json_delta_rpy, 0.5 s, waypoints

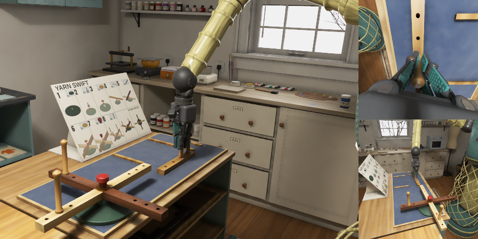R 672 -284 85, 0 0 -100, 84 -55 0, 8. Base. Camera 376 868 525, 25 -93 -28, -96 -27 4

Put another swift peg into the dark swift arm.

{"arm": {"position": {"x": -3.3, "y": 45.2, "z": 58.1}, "rotation": {"roll": 0.0, "pitch": 0.1, "yaw": 0.0}, "grip": 0.00}}
